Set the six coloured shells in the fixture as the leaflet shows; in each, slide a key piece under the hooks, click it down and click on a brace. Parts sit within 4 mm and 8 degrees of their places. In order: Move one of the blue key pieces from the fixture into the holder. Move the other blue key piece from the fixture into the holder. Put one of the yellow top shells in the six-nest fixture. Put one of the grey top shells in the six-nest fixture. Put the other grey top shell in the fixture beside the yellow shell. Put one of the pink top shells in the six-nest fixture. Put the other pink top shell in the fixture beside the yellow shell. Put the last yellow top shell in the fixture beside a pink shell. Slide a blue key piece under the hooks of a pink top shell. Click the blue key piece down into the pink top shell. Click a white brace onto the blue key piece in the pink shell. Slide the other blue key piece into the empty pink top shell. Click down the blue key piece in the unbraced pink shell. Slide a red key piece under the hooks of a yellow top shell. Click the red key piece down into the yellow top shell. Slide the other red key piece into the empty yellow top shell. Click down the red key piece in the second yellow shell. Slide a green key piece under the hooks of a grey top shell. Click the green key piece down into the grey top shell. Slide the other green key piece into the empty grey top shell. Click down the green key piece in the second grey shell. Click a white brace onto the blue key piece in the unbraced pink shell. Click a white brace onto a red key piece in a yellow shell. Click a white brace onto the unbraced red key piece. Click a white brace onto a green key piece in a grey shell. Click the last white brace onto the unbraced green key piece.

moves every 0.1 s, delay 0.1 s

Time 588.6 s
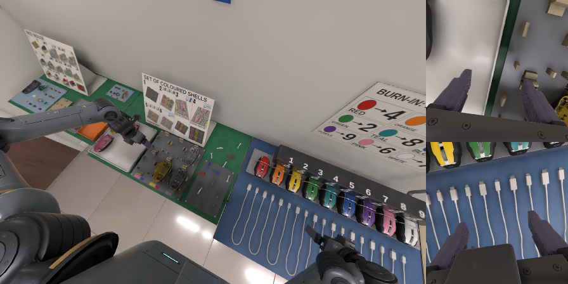C566 R607666224514594531591500458094e529651170 L401684332500600500591500459077e363573284 E525566

L457504542501499500500e513500518
L461504539501499501500
L468503532
L477504521
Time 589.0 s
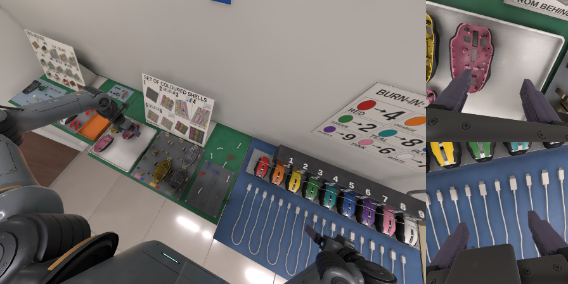C566 R607666224514594531591500458094e528651170 L382686351501600500592499460077e369574291 E525566

L487503512
L495501505
hold
L500500500500499500500
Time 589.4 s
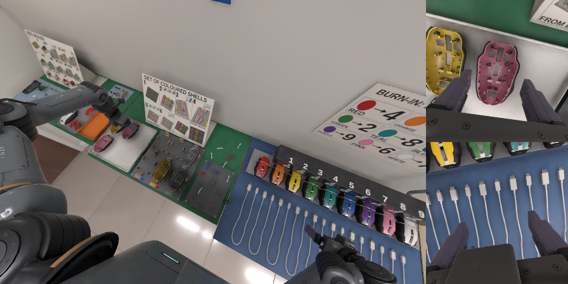C566 R607666224514594531591500458094e528651170 L375687357500600500592500461077e373576295 E525566

hold
hold
L497508493500501500500
L494517487
